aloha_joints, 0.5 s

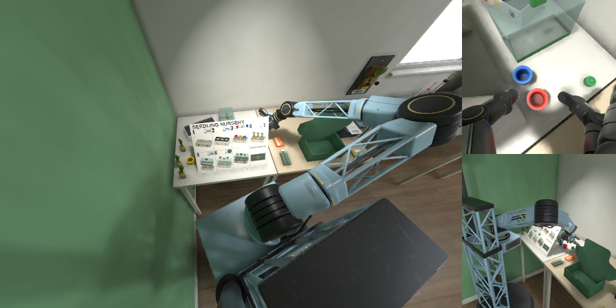R joints 97 66 67 120 129 -27 -131, 578 -308 80, 49 34 -80, 58 -82 0, 70, tips 0 -49 176, 30 124 157, 0 45 178, -30 121 160. Torso joints 503. Base. Camera 4 170 843, 51 -26 -82, -46 -89 0
[1.686, 1.146, 1.166, 2.091, 2.256, -0.467, -2.291, 0.46, 0.000, -0.049, 0.176, 0.030, 0.124, 0.157, 0.000, 0.045, 0.178, -0.030, 0.121, 0.160, 0.503, 0.000, 0.000, 0.000]

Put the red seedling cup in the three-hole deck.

[1.664, 1.178, 1.115, 2.085, 2.209, -0.430, -2.282, 0.39, 0.000, -0.043, 0.176, 0.030, 0.125, 0.157, 0.000, 0.039, 0.178, -0.030, 0.125, 0.156, 0.503, 0.000, 0.000, 0.000]
